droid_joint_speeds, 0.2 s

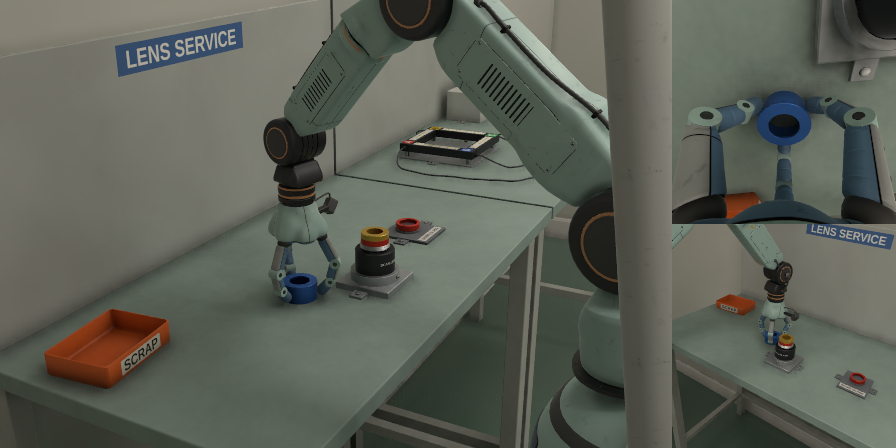R joints 13 35 93 3 43 -160, 508 -124 20, 1 0 -100, -81 58 -1, 55, tips 0 -35 146, 31 18 146, -31 18 146. Torso joints 261. Base. Camera -167 901 590, 47 -81 -35, -87 -50 -2

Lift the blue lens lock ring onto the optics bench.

[0.01, -0.07, 0.02, 0.00, 0.05, 0.00, 0.50, 0.000, -0.053, 0.002, 0.043, 0.025, 0.002, -0.044, 0.025, 0.001, 0.000, 0.000, 0.000, 0.00]
